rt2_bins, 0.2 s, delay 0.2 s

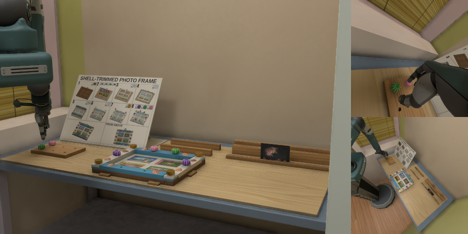R 286 449 883, 1 -2 -100, 45 89 -1, 25, tips 15 19 124, 15 74 125, 7 44 74. Base. Camera -268 -1136 1259, 60 78 -19, 79 -61 -1

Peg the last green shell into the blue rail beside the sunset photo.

0 128 128 127 127 128 128 189 128 128 128 128 128 128 128 128 128 128 128 128
